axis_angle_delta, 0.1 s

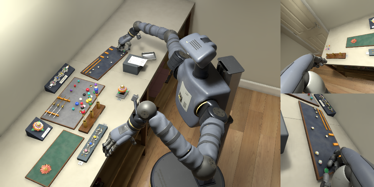R 254 -802 12, 4 0 -100, 100 -3 4, 8, tips 18 30 107, 18 64 107, 6 43 74, -10 40 66, -21 39 60. L 531 300 374, 0 0 -100, -100 0 0, 96, tips 15 12 123, 21 -106 124, 4 -106 125, -13 -107 122, -28 -104 102. Base. Camera 676 1073 1420, -20 -69 -69, -96 27 1

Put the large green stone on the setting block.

right position: 0.0 0.0 -0.2; thumb: 0.0 0.0 0.1; index: 0.0 0.0 0.0; middle: 0.0 0.0 0.0; ring: 0.0 0.0 -0.1; little: 0.0 0.0 0.0
left position: 0.0 0.0 0.0
base: 0.0 0.0 0.0
